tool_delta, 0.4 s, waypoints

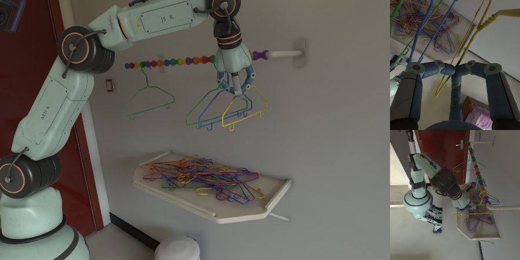R 118 92 686, 19 89 42, 80 11 -59, 0, tips 0 -8 132, 6 5 133, -5 6 133. Base. Camera 490, -2 27 96, 100 7 0

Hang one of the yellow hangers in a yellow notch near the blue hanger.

R498501507500500500512t500516486i481487480m519486479 B500499500
